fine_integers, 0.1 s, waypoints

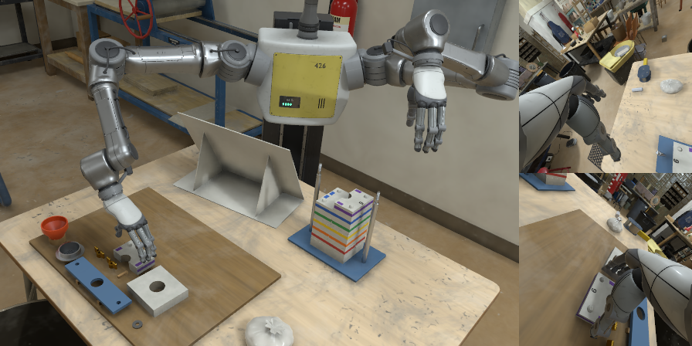R 569 -478 67, 0 0 -100, 67 74 0, 104, tips 8 -15 130, 25 117 133, 6 117 133, -11 118 129. L 621 193 464, 0 0 -100, -100 0 0, 104, tips 9 10 133, 25 -112 135, 6 -113 135, -11 -113 131. Base. Camera 1613 -204 953, -85 4 -52, 2 100 6
56863,-47755,6711,-11211,-29288,-12,10370,823,-1477,13042,2486,11669,13267,625,11730,13314,-1090,11779,12920,62066,19259,46354,22209,-22214,-37,10370,876,998,13307,2488,-11245,13485,650,-11258,13531,-1132,-11327,13127,0,0,0

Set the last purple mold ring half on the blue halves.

57067,-47558,6711,-11207,-29291,-9,10370,784,-1497,13094,2483,11687,13261,626,11695,13242,-1087,11782,12916,62073,19271,46355,22206,-22218,-11,10370,876,998,13307,2488,-11245,13485,650,-11258,13531,-1132,-11327,13127,2,-8,-3
